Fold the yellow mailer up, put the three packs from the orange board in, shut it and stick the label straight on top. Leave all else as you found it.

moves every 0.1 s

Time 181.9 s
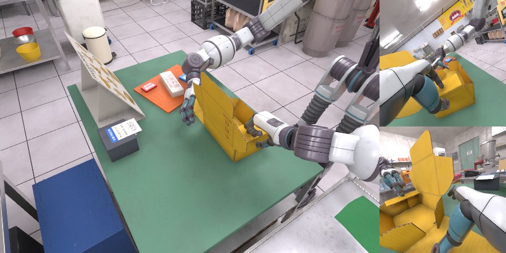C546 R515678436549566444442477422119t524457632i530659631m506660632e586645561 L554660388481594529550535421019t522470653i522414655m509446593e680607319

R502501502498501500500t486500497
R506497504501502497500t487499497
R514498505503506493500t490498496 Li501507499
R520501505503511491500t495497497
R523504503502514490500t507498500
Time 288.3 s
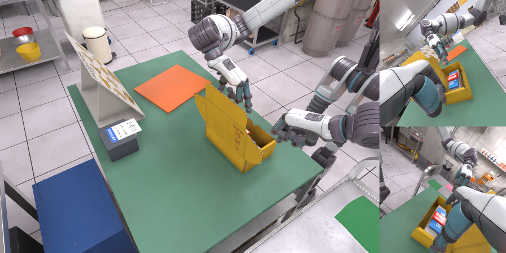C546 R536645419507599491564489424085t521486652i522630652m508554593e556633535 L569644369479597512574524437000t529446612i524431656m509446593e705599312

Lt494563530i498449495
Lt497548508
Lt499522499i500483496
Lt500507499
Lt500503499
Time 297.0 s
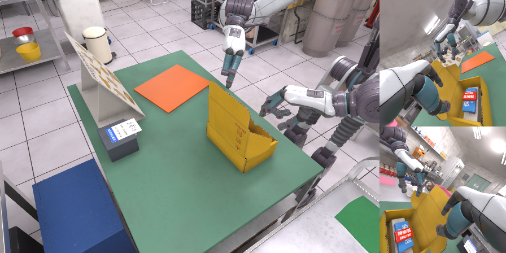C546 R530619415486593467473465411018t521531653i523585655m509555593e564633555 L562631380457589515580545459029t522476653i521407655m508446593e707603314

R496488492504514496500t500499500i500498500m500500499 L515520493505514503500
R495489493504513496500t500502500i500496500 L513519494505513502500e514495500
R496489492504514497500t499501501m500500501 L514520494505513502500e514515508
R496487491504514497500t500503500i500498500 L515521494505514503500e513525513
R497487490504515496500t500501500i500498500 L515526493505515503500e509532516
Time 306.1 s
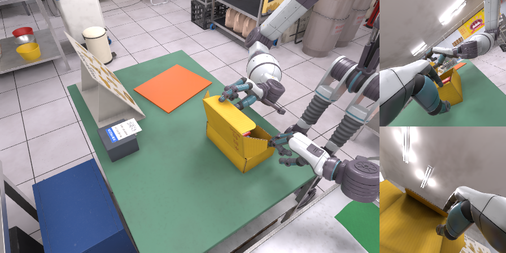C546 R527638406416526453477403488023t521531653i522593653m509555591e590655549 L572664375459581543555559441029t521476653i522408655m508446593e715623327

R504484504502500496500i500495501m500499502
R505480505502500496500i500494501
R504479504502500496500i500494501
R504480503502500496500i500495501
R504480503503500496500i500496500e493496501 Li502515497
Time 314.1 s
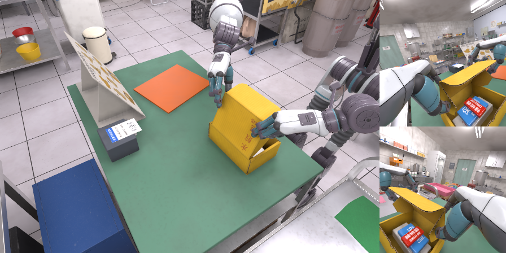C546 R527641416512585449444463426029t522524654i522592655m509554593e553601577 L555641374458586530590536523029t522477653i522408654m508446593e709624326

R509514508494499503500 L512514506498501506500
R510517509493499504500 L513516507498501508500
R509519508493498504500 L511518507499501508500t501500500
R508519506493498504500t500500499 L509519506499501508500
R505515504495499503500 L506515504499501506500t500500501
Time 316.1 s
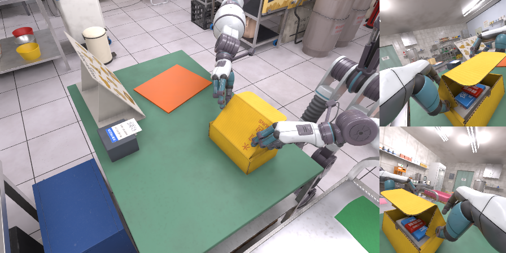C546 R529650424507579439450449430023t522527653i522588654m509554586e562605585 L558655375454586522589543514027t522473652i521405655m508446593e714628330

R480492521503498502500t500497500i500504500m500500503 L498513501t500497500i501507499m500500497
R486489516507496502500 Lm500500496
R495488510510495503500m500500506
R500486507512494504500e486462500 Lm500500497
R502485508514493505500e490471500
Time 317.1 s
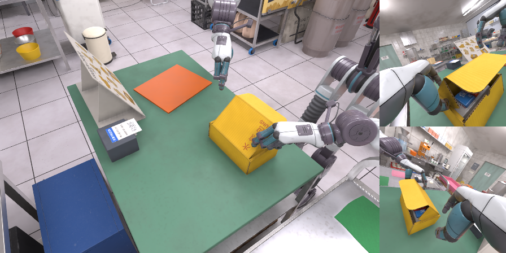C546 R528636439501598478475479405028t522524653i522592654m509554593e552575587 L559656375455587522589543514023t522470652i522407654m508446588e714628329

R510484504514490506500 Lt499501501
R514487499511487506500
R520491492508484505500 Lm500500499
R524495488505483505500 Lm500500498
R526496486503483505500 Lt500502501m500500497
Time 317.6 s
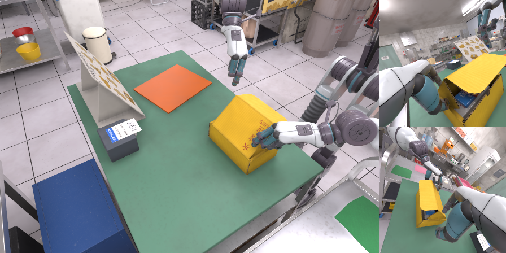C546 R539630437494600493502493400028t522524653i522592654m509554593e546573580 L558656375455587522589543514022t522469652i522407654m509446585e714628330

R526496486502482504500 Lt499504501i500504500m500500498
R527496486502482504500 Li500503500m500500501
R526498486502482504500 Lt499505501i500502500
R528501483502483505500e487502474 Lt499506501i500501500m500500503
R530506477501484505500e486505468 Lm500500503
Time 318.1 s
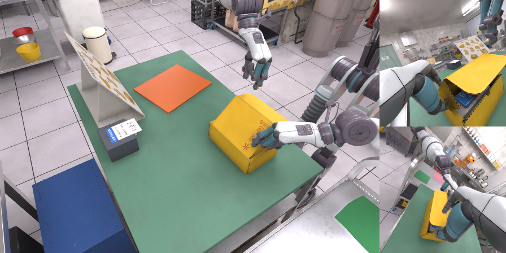C546 R553629429487599493534498406028t522524653i522592654m509554593e540574570 L558656375455587522589543514023t522470652i522407655m508446586e714628330

R531515471500486504500e486511463 Lm500500504
R529521468499489503500 Li500501500
R523520472499493502500 Lm500500502
R516514480499495502500 Lt499507502i500501500m500500502
R508507490
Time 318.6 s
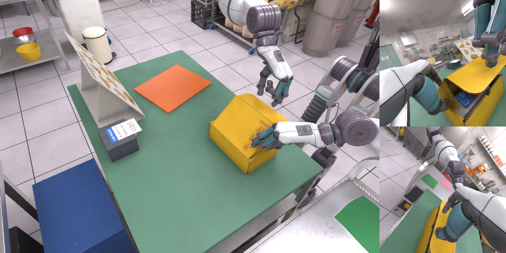C546 R566638415483598491549500413028t522524653i522592654m509554593e534581552 L558656375455587522589543514023t523470652i521406655m508446590e714628330

R502503497
Lm500500501
hold
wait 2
R497501499
R496502499
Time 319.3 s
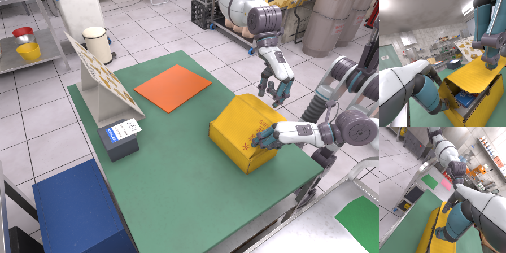C546 R566638415483598490549500413028t522524653i522592654m509554593e534582551 L558656375455587522589543514023t522469652i521406655m509446591e714628329

hold
hold
hold
R495506498499500500500
R492512496499500502500
R491516495498501504500
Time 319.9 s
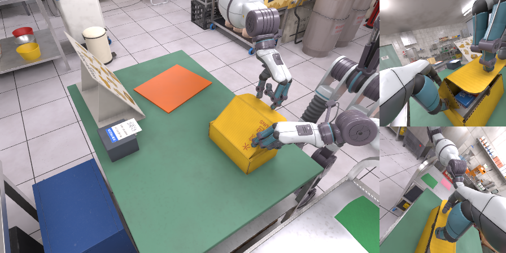C546 R564640414482598489549499413028t522524653i522592654m509554593e534583551 L558656375455587522589543514023t522469652i521406655m509446591e714628329

R492516495496501506500
R494518496495500507500i499500500
R494518497494500509500
R493518495494500510500
R491517494494500510500
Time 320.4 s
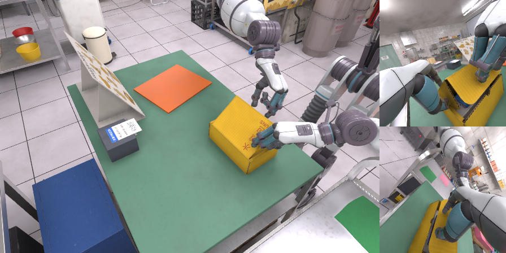C546 R561648412470594482548499412029t522524653i522592654m509554593e537589553 L558656375455587522589543514022t522469652i521406655m509446591e714628329

R492517494495500508500e504511501 Lm500500501
R493518496497501505500
R497518498499501503500
R500517501i500500501
R501511501
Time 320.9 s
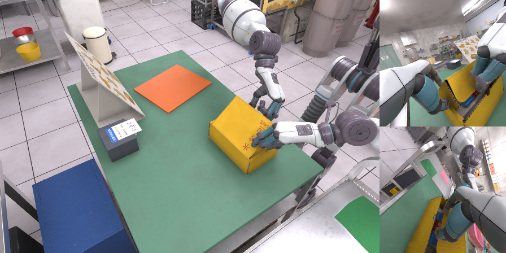C546 R559656411460589478548499412028t522524653i522592655m509554593e539594553 L558656375455587522589543514022t522469652i521406655m509446592e714628329

R499505500
Ri499500500
hold
Ri499501500 L497510501500500500500
L497508501499502498500
R497500498 L497506501498505495500
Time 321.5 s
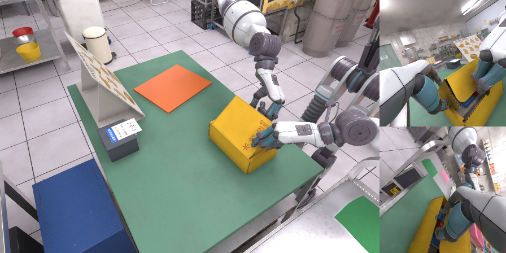C546 R559657411460589478548500412028t522524653i522592655m509554593e539595554 L558656375457587522590541513022t522469652i521406655m509446592e713627328

R497499497 L498502500498508491500
R497498497i499501499 L500499500498511488500
R498497498 L501495500498513487500
R498497498 L501493501497513486500m500500501
R500499499 L501492501497513486500i501505500
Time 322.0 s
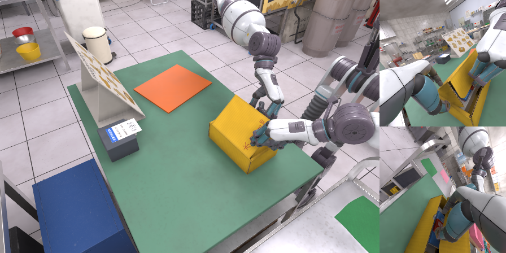C546 R558656410460589478548500412028t522524653i522591654m509554593e538594553 L559654375479595523597523494031t521476654i521404655m509446592e702612318

L502492502498512487500i501506500
R501503500i499503500 L505494503499509490500i501506500
R501504500 L508497505499506494500
R502504501 L511501507500503497500i501506499
R503502501i499503501 L512503508
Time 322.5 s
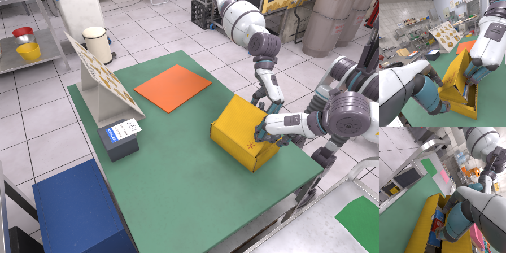C546 R558657410460589478548500412028t522524653i522592654m509554593e539595553 L562651377495598522598509480029t521476654i521407655m509446592e695606315

R503502501 L511505509i501505499e507498499
R502501501 L510507508
Rm500501501
Ri500498500 L504507504
Rm500502502 Li501506500
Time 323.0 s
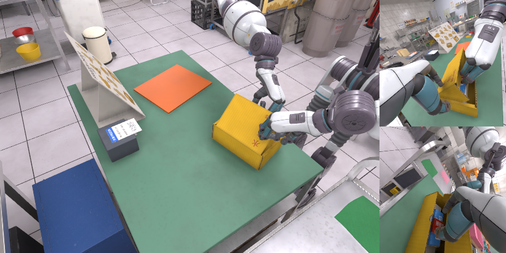C546 R559657411460589477548499412029t522524653i521594655m509553592e539595554 L566651379494597522598510481030t521476654i521406654m509446593e698605314

hold
Li501507500
hold
R499499499m500502502 L501506503500499498500
R500497501501498499500 L501503504500496498500i501508500
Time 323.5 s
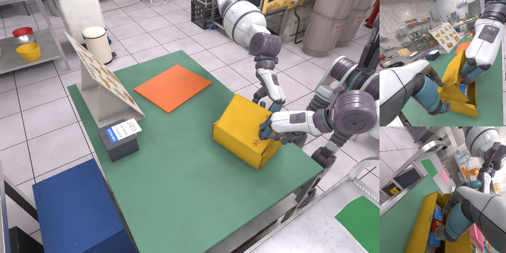C546 R559657411460589477548499413029t522524653i521593655m509554593e539595554 L566651379494597522598510483029t521476654i521407655m509446593e699605314

R500495502501496499500 L502500505500492498500i501508499
R500493504500495499500 L502497505500489498500
R501492505500495499500 L503494507500489498500
R501492506501495499500i500499499 L506489509500493499500
R501492505501494499500m500499499 L508487511i500503500
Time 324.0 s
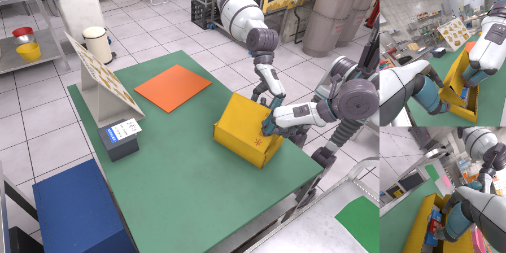C546 R560654413463589474556499417029t522524653i522592655m509556594e538590556 L568648382492597521600508498027t521476654i522412654m509446593e699607316

R501493505501494499500 L510486511i500502500
R501494505501495499500 L510486511i500501500
R501494505501495500500 L510486511i500501500
R501496503 L507490509i500499500
hold
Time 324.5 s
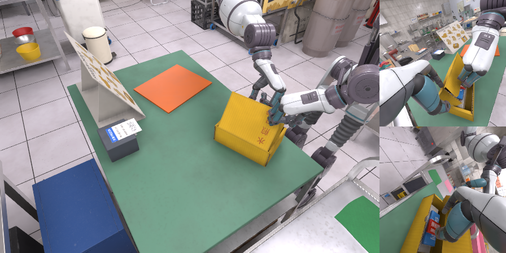C546 R561651416466590472563500422028t522524653i522591654m509555593e537585558 L573641387492597521600509499028t521476654i522410655m509446593e700606315

R500500500500500499500 L501500501
Ri499502501 Li500500499
hold
R499500502500498500500 L501502501
R497499506501495500500i499502500 L501504503i500500501
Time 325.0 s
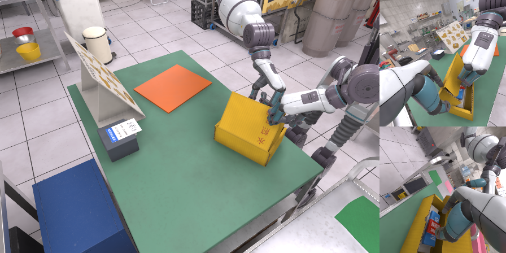C546 R560650416467590471565499424029t522524653i522593655m509554593e537584558 L573641387492597521600509499029t521476654i522408654m509446593e700606315

R497500508501493500500i499502500 L502506504i500500501
R498502507499493500500e500490505 L503508505
R500504505498494500500 L504511506
R502506504498495501500 L505512507
R502507503499496501500i500500499 L505513506
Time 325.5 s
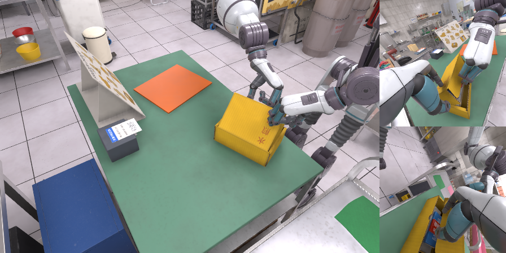C546 R561652419469589466573499432029t522524653i521593655m509554593e538581561 L575645390492597521600509499029t521476654i522407655m509446593e701608316

R501508502 L503511504
R500508501i500499500 L503510504i500502500
R501507501 L502509503
R500505500 L501507502
Ri499500500 Li500503500
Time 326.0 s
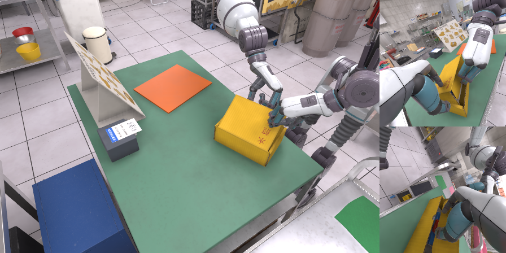C546 R561655420470589466574499432029t522524653i522592655m509554593e538582562 L576648391491597521600509498029t521476654i522407655m509446593e703610317

L501503500
hold
hold
R501502500 L501506502500499497500
R502504501 L502509504500497495500e492502501
R501504502 L502510504500497494500i500503499
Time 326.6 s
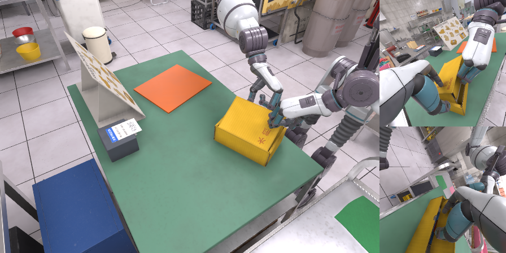C546 R562657420470589466574499432029t522524653i522592655m509554593e538583562 L576650392494598521600505501029t521476654i521407655m509446593e701610317

R500503502 L501509503500497494500
R501503501 L501509503500497494500
R502501502 L502510504500497494500
R506497508 L502509503500497493500
R508493516500501500500 L501509503501497493500
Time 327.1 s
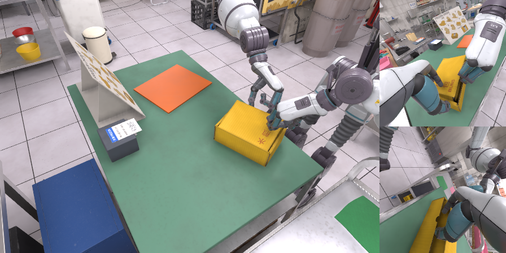C546 R563657422470589466574499432029t522524653i522592655m509554593e539583564 L577653394501598521600497506029t521476654i522407654m509446593e697612318

R498490525501503498500 L501508503501497494500i500504500
R483488531503505496500 L501508503500496494500
R469488534505507495500 L501508503500496494500
R461488533506508494500 L500508503500497494500
R457488532506508493500 L500509502i500502500
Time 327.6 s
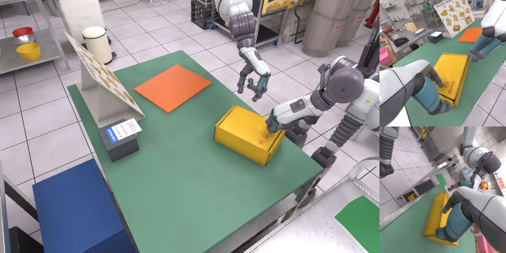C546 R552650440474593475566499425029t522524653i522592655m509554593e546575579 L578657395510597522598487512028t521476654i522410654m509446593e692615320

R456488532506508493500e511482523 L500510501i500501500
R457488532506508493500e510483519 L500510500
R459489531506508494500 L501510500i500499500
R465491525505507495500
R474494519504505496500 Li499497501
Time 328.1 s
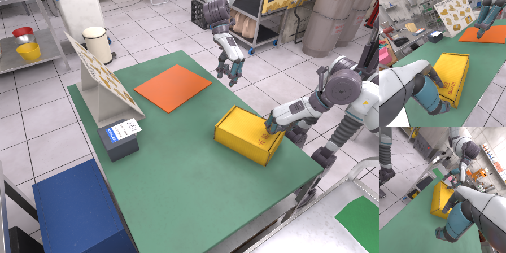C546 R534645455481597485556498417029t522524653i522592655m509554593e552568589 L577658395509597522598488513027t521476654i522411654m509446593e692616320

R485496509503503498500 L502503501i499496501
L502496500
L501489500i499496501
L499483500i500497501
L499481501i500499500
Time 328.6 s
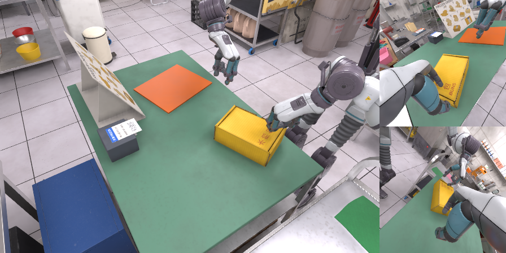C546 R530644458483598488553499415029t522524653i522592655m509554593e552567589 L578653395510597522598487512030t521476654i522406655m509446593e691615320

L500484500i500501500
L500491500
hold
hold
hold
hold
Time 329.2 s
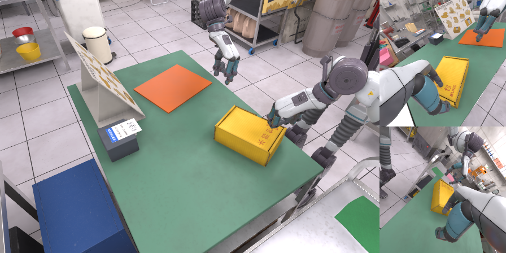C546 R530644458483598488553499415029t522524653i522592655m509554593e552567589 L578650395511597522598486512029t521476654i522407655m509446593e690613319

hold
R501500501
R502500501
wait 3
Rt500499501i500502501m500500501
Rt500491502i501511502m499501513
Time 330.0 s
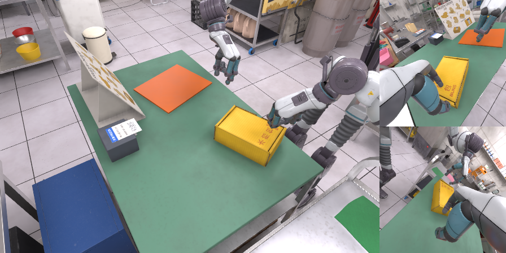C546 R531644458483598488553499415029t522524653i521593655m509554593e552567590 L578650395511597522598486512029t521476654i522407655m509446593e690613319

Rt500478502i503522502m498512538
Rt500470500i504526500m496547556
Rt500472497i506522498m498571546
Ri506516497m499562522
Rt500492498
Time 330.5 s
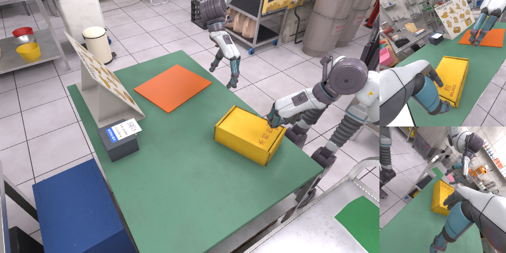C546 R531644458483598488553499415117t521488652i529627654m505624655e552567590 L578650395511597522598486512029t521476654i522407655m509446593e690613319

Rt500497499m500511499
hold
hold
R496500499497503499500t500506501i500494501m500499499
R491499497494507499500t500510501i500491501m500495499
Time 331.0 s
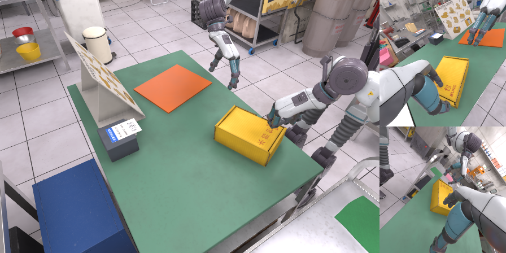C546 R530644458483598486551497414117t522490653i530626654m505629654e553567590 L578650395511597522598486512029t521476654i522407655m509446593e690613319

R487498495491510498500t500512501i500489501m500492500
R485497493489513497500t500511500i500490500m500490500
R483497492487514497500t500511500i500490500m500489500
R482497492486515498500t500511500i500489500m500489500
R483498492486515498500t500511500i500489500m500489500
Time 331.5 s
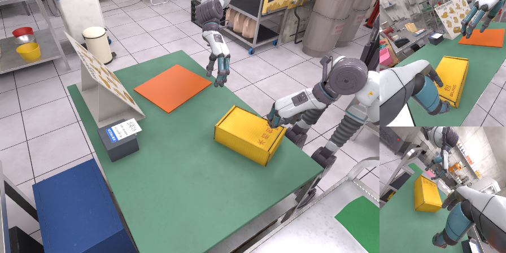C546 R521642453481594470528476407082t522508653i530609655m505613654e557568595 L578650395511597522598486512029t521476654i522407655m509446593e690613319

R483497492487515497500t500511500i500489500m500489500
R483497492487514497500t500511500i500489500m500489500
R483497492486514498500t500511500i500489500m500489500
R483498492486515498500t500509500i500489500m500489500
R483498492487515498500t500508500i500489500m500489500
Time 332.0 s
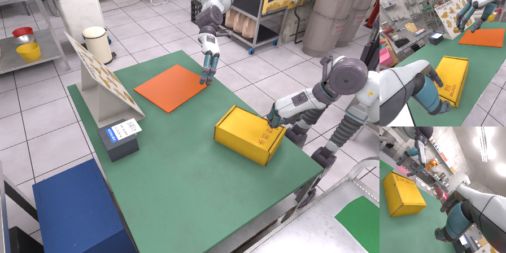C546 R511640449476586455502454411049t522523653i530591655m505595654e559570597 L578650395511597522598486512029t521476654i522407655m509446593e690613319

R484498491487515498500t500508500i500494500m500489500
R484497490487515498500t500508500i500495500m500490500
R483497490486515498500t500502500i500496500m500496500e497506495
R483498491487515498500t500503500m500496500e498512495
R484500492487515497500m500499500e497514493
